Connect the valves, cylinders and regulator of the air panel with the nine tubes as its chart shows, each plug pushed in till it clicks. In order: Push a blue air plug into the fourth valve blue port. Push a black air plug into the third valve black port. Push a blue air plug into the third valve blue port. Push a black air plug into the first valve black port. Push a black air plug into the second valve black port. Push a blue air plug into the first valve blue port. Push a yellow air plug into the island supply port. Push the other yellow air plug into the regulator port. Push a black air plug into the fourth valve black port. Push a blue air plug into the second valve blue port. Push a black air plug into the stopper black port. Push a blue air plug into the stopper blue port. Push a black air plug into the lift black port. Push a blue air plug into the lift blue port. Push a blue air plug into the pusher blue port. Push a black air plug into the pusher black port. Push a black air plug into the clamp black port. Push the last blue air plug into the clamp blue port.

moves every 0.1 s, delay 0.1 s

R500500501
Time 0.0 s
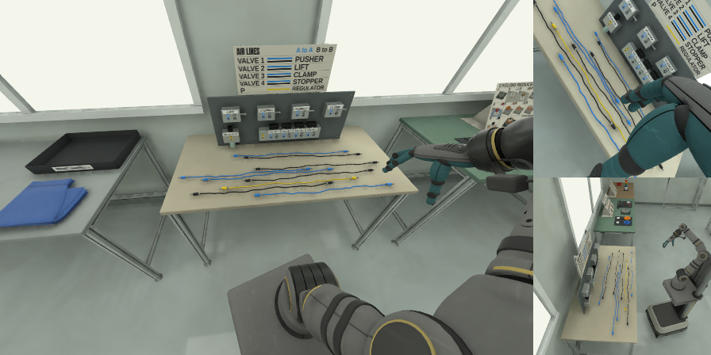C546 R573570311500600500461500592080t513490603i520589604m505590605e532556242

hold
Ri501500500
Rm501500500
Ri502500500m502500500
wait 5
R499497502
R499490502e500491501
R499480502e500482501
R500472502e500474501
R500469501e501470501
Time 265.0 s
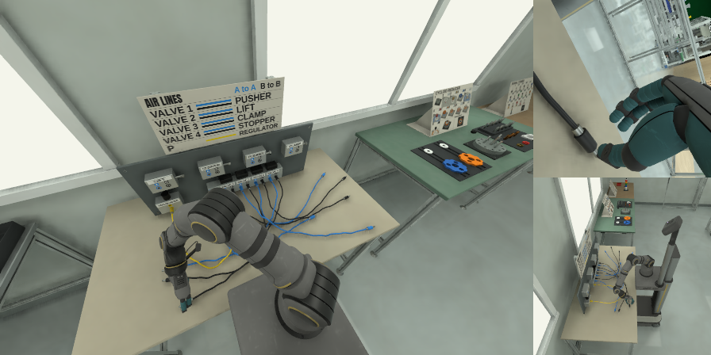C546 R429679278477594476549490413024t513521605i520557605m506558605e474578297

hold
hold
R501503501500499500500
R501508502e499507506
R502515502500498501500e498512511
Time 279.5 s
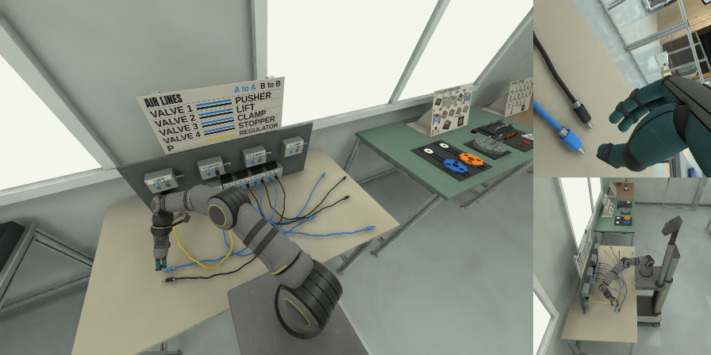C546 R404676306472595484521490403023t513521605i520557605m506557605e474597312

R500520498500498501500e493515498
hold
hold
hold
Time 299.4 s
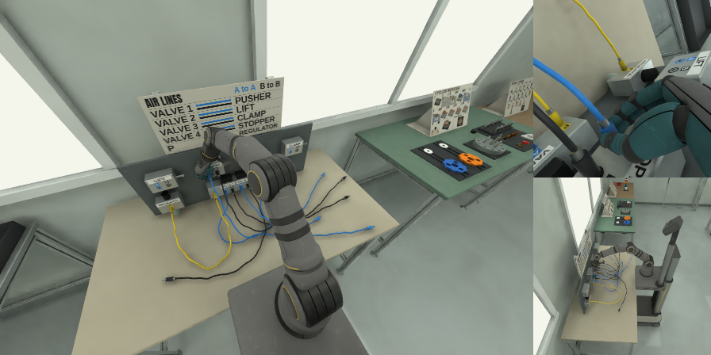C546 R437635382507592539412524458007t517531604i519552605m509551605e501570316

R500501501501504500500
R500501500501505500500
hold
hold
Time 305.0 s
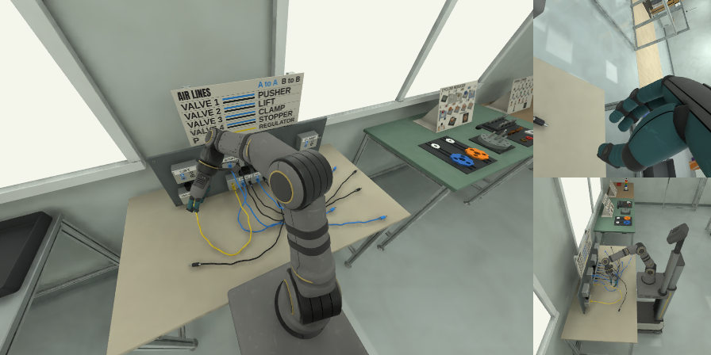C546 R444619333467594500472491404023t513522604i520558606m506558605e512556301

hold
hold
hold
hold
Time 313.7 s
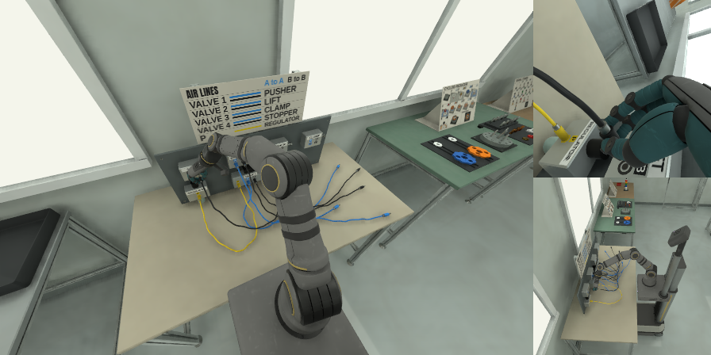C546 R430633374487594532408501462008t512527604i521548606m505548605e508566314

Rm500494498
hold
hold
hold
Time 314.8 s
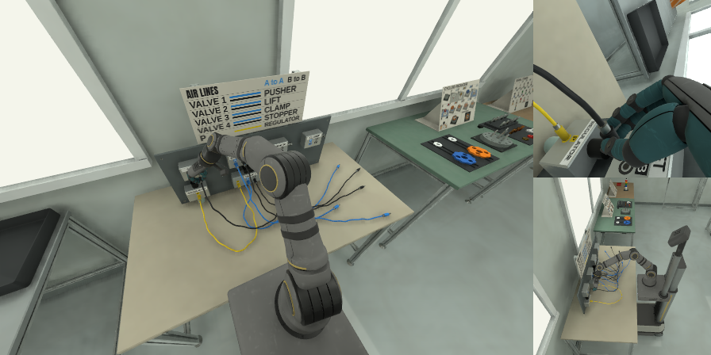C546 R430634374488594532407501462008t513527604i520549606m505548605e507567315

R496502510
R497501509
R497500509
R498500507
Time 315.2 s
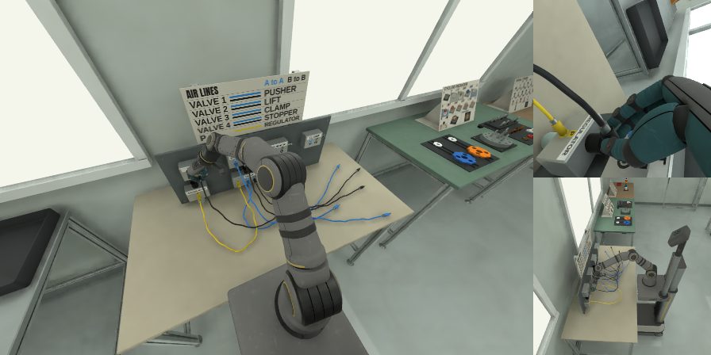C546 R428635377488594532407501463008t513527604i520549606m505548605e506569317

R498499506
hold
R500499502
hold
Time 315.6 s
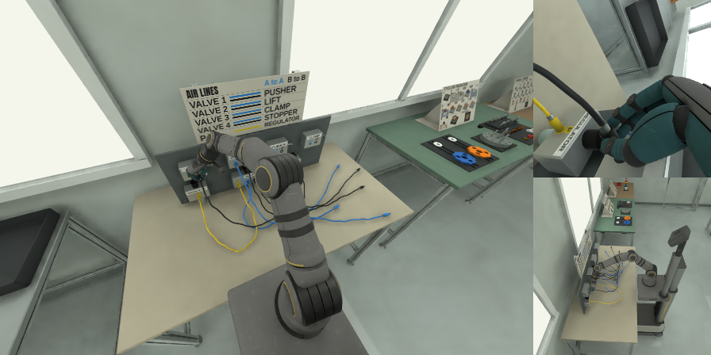C546 R428635379488594532407501463008t513527604i520549606m505548605e505571318

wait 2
Rt502518493
R500500503t503526489i497484493m500490495
R500500506500499500500t503530486i497482492m499488494
R499500510500498500500t503527488i498483493m499490495
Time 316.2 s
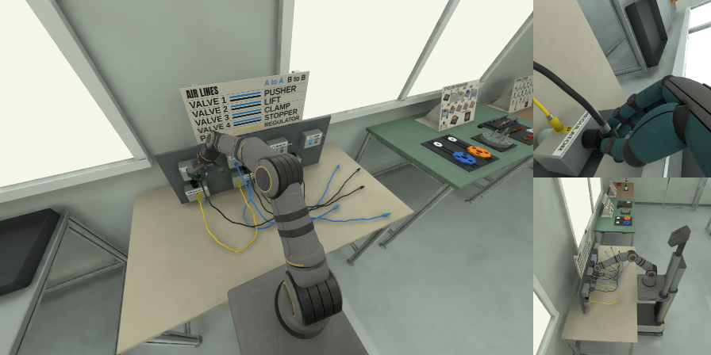C546 R428635379488594532407501463008t513528604i518549606m506548605e505571318

R499500512500497500500t503529486i499482492m499488494
R499500514500497501500
R498500514500496501500i494482492
R498501514
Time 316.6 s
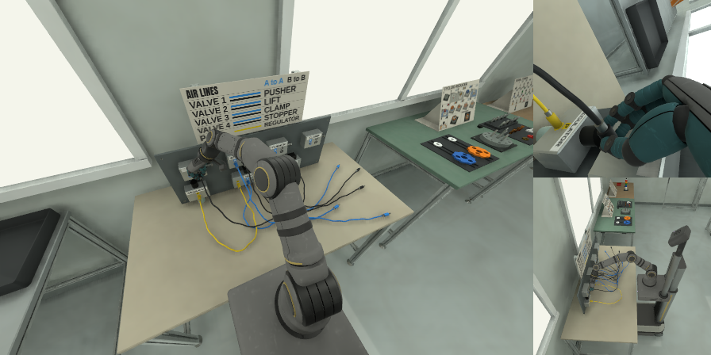C546 R427634382487594531408500460007t515529604i521549606m507548605e503574321

R498501513
R499501507500501500500
R500501501501503500500t499527487m498487493
R500501499501504500500
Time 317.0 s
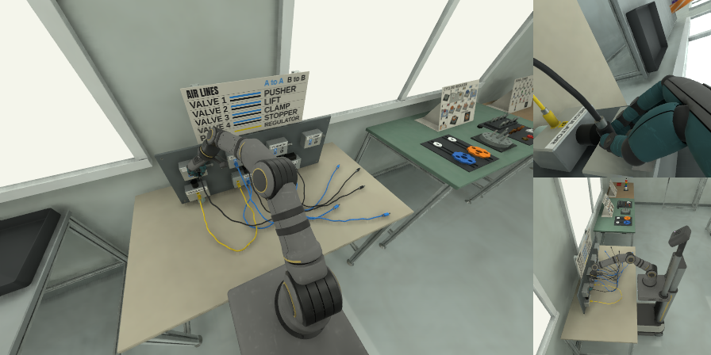C546 R426634383486594531409500458006t516530604i514549606m506548606e503576322

R500501499
R500501500t499527487
R500501501500502500500
hold
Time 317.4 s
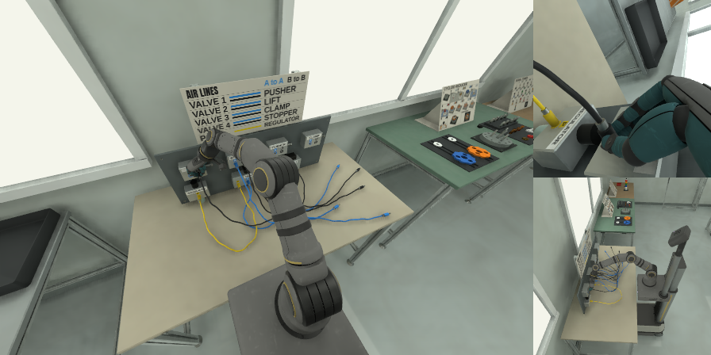C546 R427634382487594532408500461006t514530604i513549606m504548605e503574320

Rt499527487i503480491
hold
Rt499514495i502487495m501493497
Rt501500500i498499500m499500500
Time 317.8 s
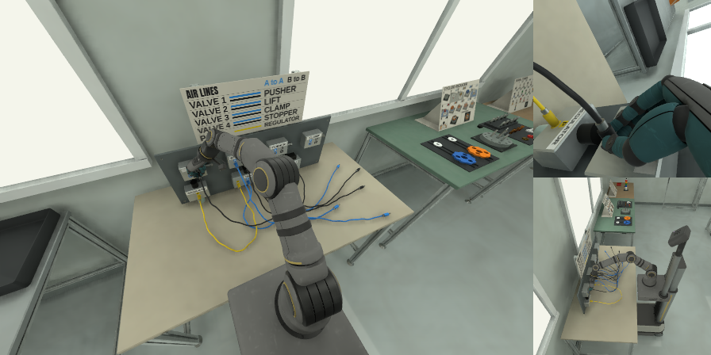C546 R427634382487594532407500462006t514529604i516549606m504548605e503574320

Rt500499500i497501500m499501500
Rt500499500i498502500m499502500
Rt499499500i498502500m500503500
Rt499498499i499503499m500504500
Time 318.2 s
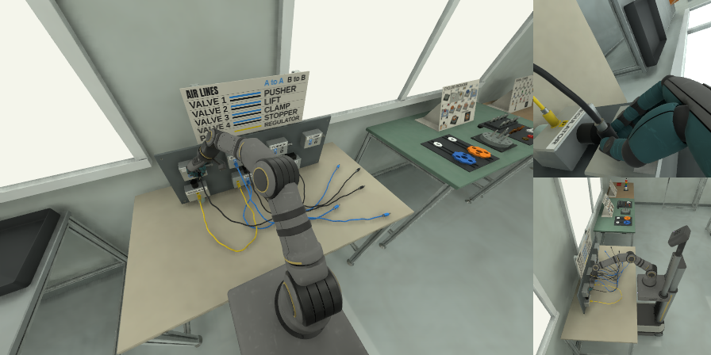C546 R427634382487594532407501462011t514527604i513551606m503550605e503574320

Rt499493500i501507499m501508500
Rt499493500i504506499
Rt499496501
Ri504501500
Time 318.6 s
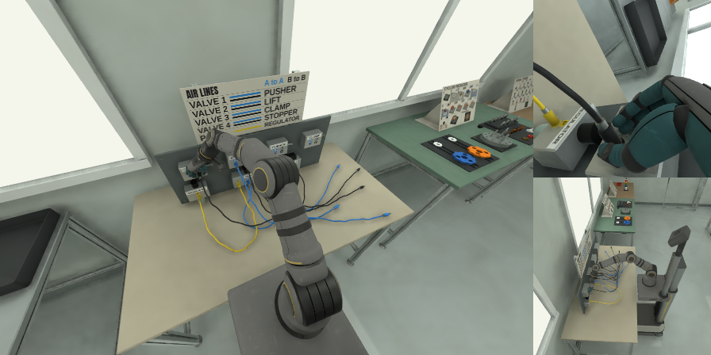C546 R427635382487594532407501462024t513520604i517558605m504557605e503574320

R501498499t500501500m501500500
R502496498i503500500
R503492495
R505486491i501500500
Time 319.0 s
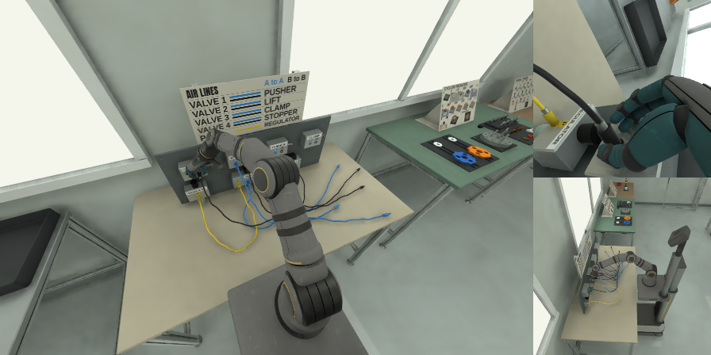C546 R427634382487594532407500462023t513521604i520557605m505557605e504573319

R507480485
R510474478
R516472475500503500500
R524472477500506500500
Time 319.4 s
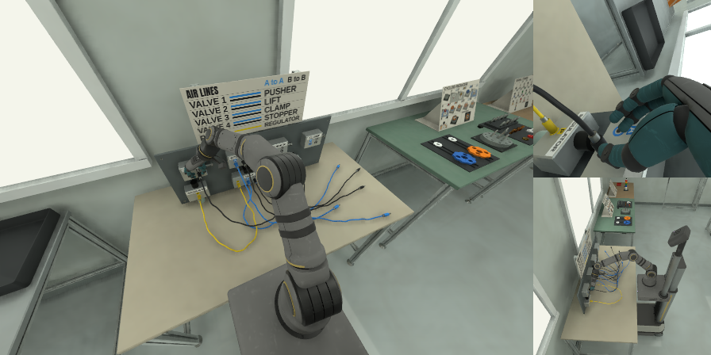C546 R429627376487594532407500463023t513521604i520557605m505557605e507566314

R536477482500510500500
R548484488499513501500
R558491492499516501500
R565496495499517501500
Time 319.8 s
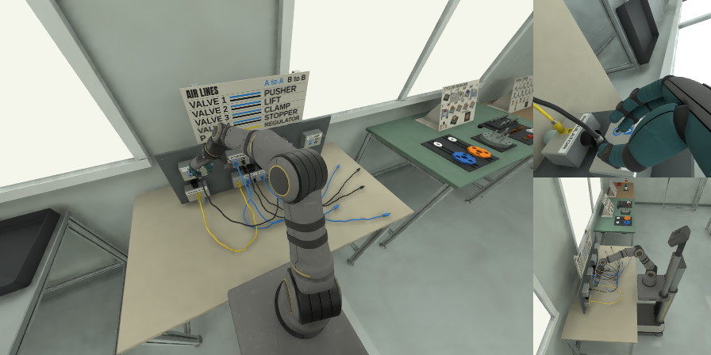C546 R444621371491594534403499476023t513521604i520557605m505557605e514557304

R568498495500517501500
R569499496500517501500
R569500498500517501500
R568500503500518500500
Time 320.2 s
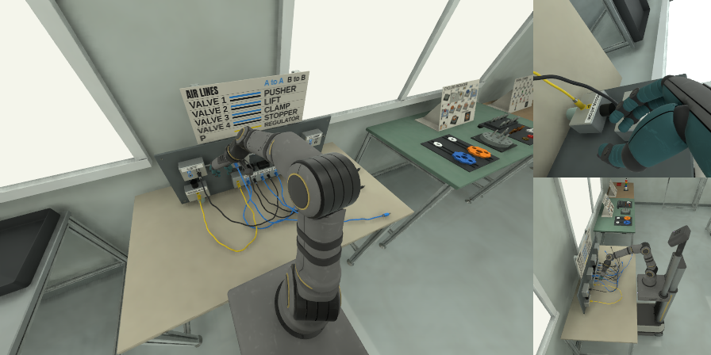C546 R462621370495593535400498492023t513521604i520557605m505557605e520551291

R567501510499518500500
R567500516499518500500
R568500520500517501500
R570500521500517501500
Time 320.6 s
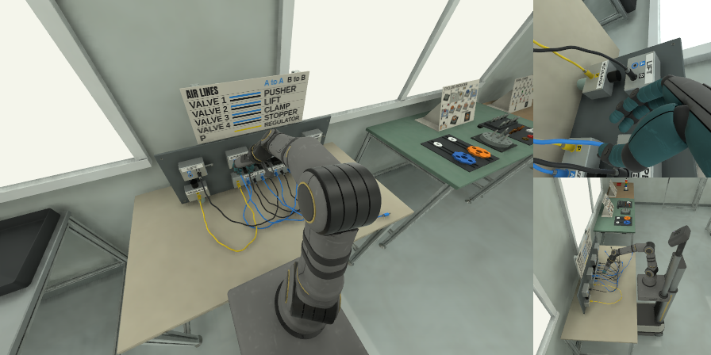C546 R483621374501594535401497510023t513521604i520557605m505557605e522549286

R573500519500517501500
R575500516500518501500
R577500511500518501500
R578501507500518501500
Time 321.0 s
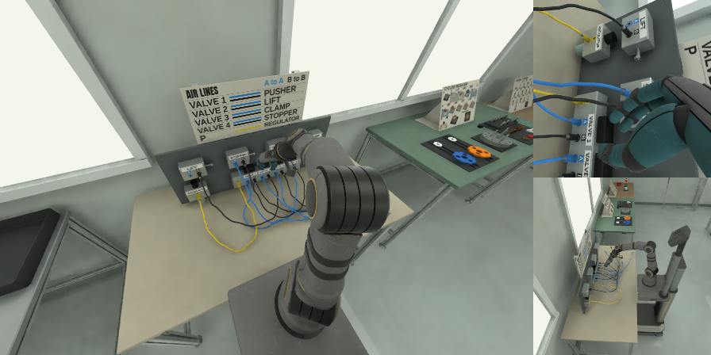C546 R505621379506594535404495528023t513521604i520557605m505557605e525549285

R579503501500517501500
R578506496500517501500
R575510491500517501500
R572513486500518500500
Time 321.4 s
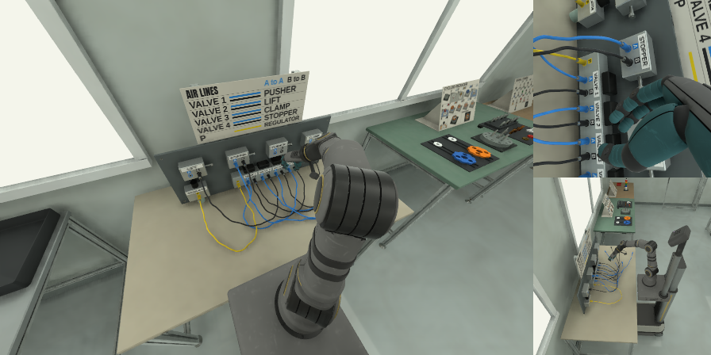C546 R529622378511594533411494545023t513521604i520557605m505557605e527549284

R568515482500518500500
R565516478500518500500
R561517475500518501500
R558518474500518501500
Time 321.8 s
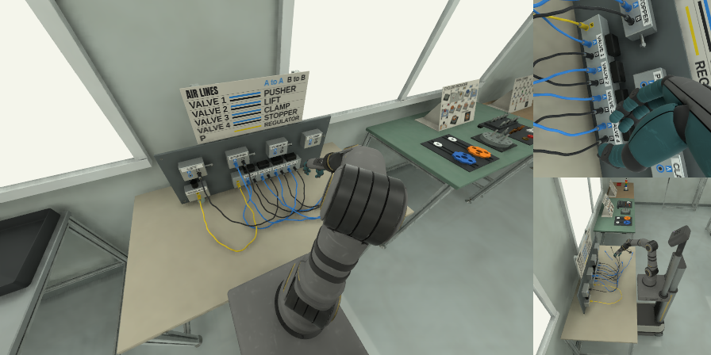C546 R549627372516594531421493561023t513521604i520557605m505557605e529549283

R556518475500518501500
R555518478500517501500
R557517483500517501500
R560517488500517501500
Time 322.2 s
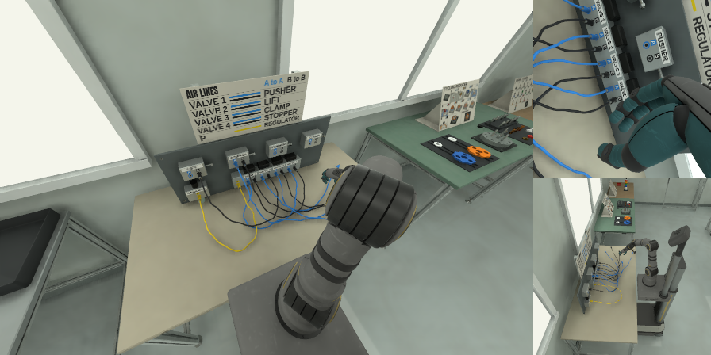C546 R566633365520594528433492574023t513521604i520557605m505557605e532550284

R563517493500518501500
R565517495500518501500
R566517496500518501500
R567518496500517500500
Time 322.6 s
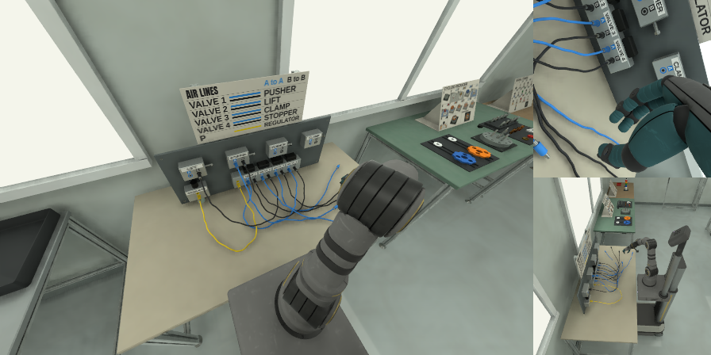C546 R588638362523594523450491586023t513521604i520557605m505557605e540553289

R565517497500517500500
R563517497500517500500
R554514498500515500500
R542511498500511500500
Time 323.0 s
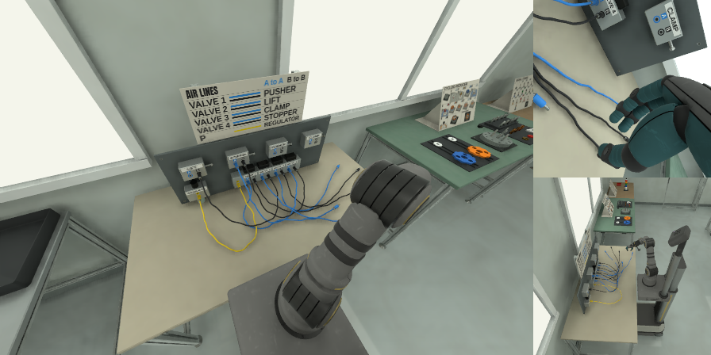C546 R607644361526595519465491593023t513521604i520557605m505557605e548558295

R527507499500507500500
R515504500500504500500
hold
hold
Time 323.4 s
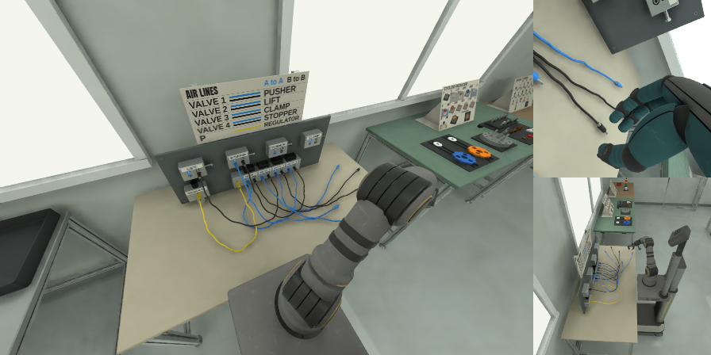C546 R612645361527595518470491595023t513521604i520557605m505557605e552561296

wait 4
R498499501
hold
hold
hold
